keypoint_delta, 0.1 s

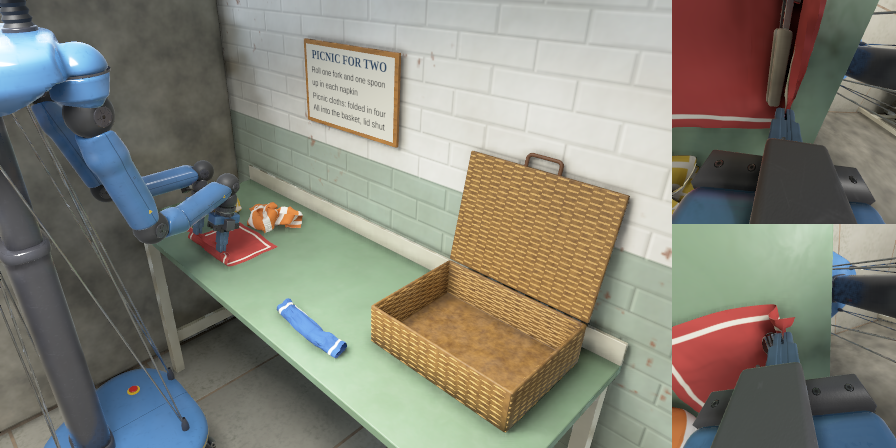R -417 893 1533, -19 97 -17, -73 -26 -63, 2. L -530 896 1668, -20 97 -17, -72 -26 -64, 2. Base. Camera 1772, -1 47 88, 100 3 0

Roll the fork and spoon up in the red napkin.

R513504511493498494487492489 L511503510487492488493498493 B500500500
